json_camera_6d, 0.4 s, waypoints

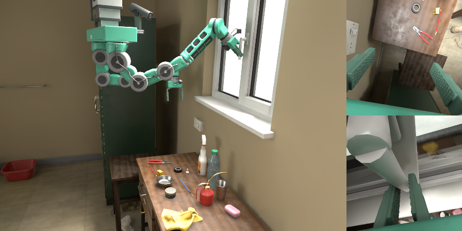R 408 -355 1480, 69 60 40, 30 27 -92, 16. L 12 -126 1896, 3 100 7, -95 6 -31, 104. Base. Camera 875, 3 -96 -28
{"right": {"position": [0.408, -0.355, 1.480], "rotation": [0.659, -0.752, -0.010, 0.296, 0.271, -0.916], "gripper": 0.016}, "left": {"position": [0.012, -0.126, 1.896], "rotation": [0.318, 0.060, -0.946, -0.947, 0.055, -0.315], "gripper": 0.104}, "base": [0.000, 0.000, 0.000]}

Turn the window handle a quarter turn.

{"right": {"position": [0.424, -0.356, 1.426], "rotation": [0.554, -0.766, 0.325, 0.273, -0.201, -0.941], "gripper": 0.000}, "left": {"position": [0.012, -0.126, 1.896], "rotation": [0.318, 0.060, -0.946, -0.947, 0.055, -0.315], "gripper": 0.104}, "base": [0.000, 0.000, 0.001]}
